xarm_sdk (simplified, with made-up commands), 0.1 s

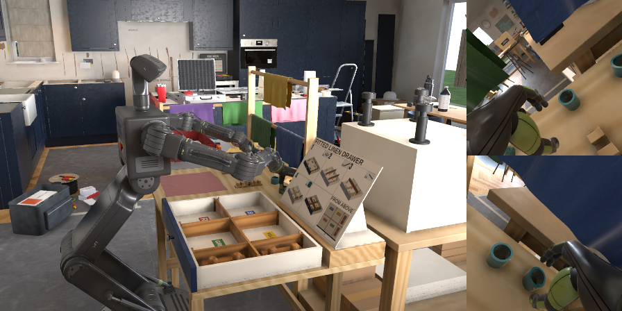R 651 -116 50, 17 0 -99, 99 0 17, 58, tips 15 10 124, 24 83 126, 6 83 126, -10 40 66, -21 39 59. L 656 165 49, 17 -2 -98, -97 14 -18, 58, tips 15 -10 124, 23 -83 126, 6 -83 125, -10 -40 66, -21 -39 59. Base. Camera -245 -1625 717, 36 89 -28, 93 -37 0
right.set_servo_cartesian([651.2, -115.8, 49.5, 170.4, 0.2, 90.0])
right.set_gripper_position(513)
right.move_thumb(14.8, 10.3, 124.3)
right.move_index(23.7, 83.4, 125.7)
right.move_middle(6.3, 83.1, 125.6)
right.move_ring(-9.7, 39.9, 66.0)
right.move_little(-21.4, 38.8, 59.5)
left.set_servo_cartesian([656.0, 164.7, 49.3, -169.9, 0.0, -98.0])
left.set_gripper_position(509)
left.move_thumb(14.8, -10.4, 124.1)
left.move_index(23.3, -82.9, 125.6)
left.move_middle(6.2, -83.0, 125.0)
left.move_ring(-9.7, -40.3, 65.8)
left.move_little(-21.3, -38.8, 59.5)
base.move(0.0, 0.0, 0.0)

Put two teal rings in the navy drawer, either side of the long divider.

right.set_servo_cartesian([653.1, -115.4, 48.2, 171.1, 0.0, 90.0])
right.set_gripper_position(514)
right.move_thumb(14.9, 10.2, 124.3)
right.move_index(23.7, 83.5, 125.7)
right.move_middle(6.3, 83.1, 125.5)
right.move_ring(-9.8, 39.9, 66.1)
right.move_little(-21.2, 38.8, 59.5)
left.set_servo_cartesian([662.9, 147.3, 48.3, -169.8, 0.0, -98.0])
left.set_gripper_position(511)
left.move_thumb(14.9, -10.3, 124.1)
left.move_index(23.3, -83.0, 125.6)
left.move_middle(6.1, -83.1, 124.9)
left.move_ring(-9.7, -40.2, 65.9)
left.move_little(-20.6, -38.9, 59.0)
base.move(0.1, -0.1, 0.0)
